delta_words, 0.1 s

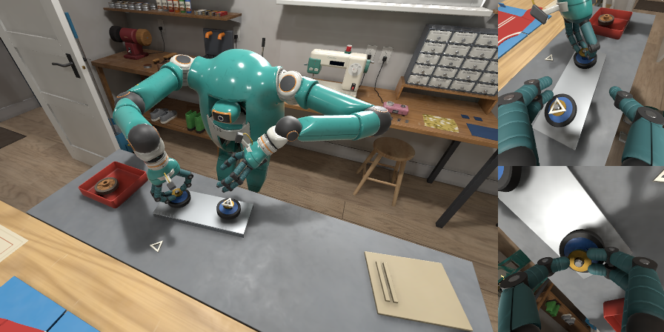R -222 552 519, 13 98 14, -80 19 -57, 23, tips 0 -24 130, 12 16 131, -12 17 130. L -70 483 532, -78 61 -14, -8 13 99, 85, tips 0 52 146, 12 -50 147, -12 -51 147. Base. Camera 617, 1 64 77, 100 -1 0

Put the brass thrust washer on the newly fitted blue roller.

R down 3 close 2t500500499 L open 1t500500500i500500500m500500500 B500500500
